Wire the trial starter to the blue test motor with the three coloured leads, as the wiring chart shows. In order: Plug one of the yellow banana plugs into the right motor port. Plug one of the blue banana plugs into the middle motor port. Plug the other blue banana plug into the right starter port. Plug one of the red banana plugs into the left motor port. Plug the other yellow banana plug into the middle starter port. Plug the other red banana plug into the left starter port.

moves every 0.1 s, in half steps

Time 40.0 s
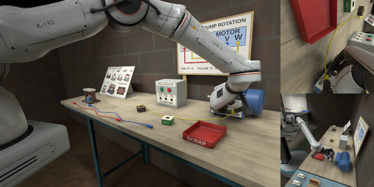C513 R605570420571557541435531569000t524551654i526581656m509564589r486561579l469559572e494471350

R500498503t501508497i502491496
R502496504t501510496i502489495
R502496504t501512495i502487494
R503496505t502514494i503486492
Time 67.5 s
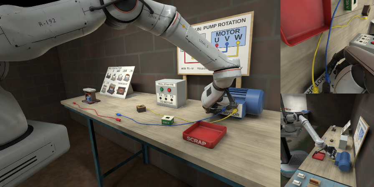C513 R600571431573556538435540565009t524545655i528587656m509563595r485561583l468558574e491467357

Ri497501500m500499510r500499504l501499505
Ri498501500m500500508r501496506l502497505
Rr500497505l501498504
R497496498r500498505l501499504
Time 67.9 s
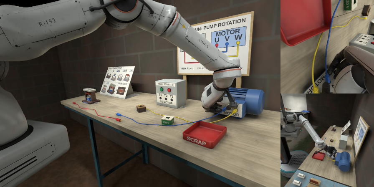C513 R600571431573556538435540565010t524545655i525589656m509562604r486557590l470555582e491467357

R491488495m500500501r500500503
R483478492500502500500r500500503l500500502
R471462485499504504500m500500501l500500502
R457452481503510510500
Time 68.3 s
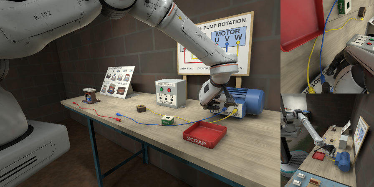C513 R595565429573558537436538567010t524545655i525589656m509562605r486557594l469555585e488461356

R445448479507518513500
R435452482511526519500
R429458490515528517500
R423466495520530511500
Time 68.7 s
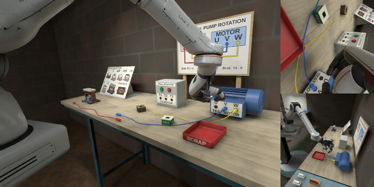C513 R581556425573562529447524582010t524545655i525589656m509562605r486557594l469555585e479443353

R420476500522528507500
R418480504523526503500
R416484510525524504500
R410488513526522506500
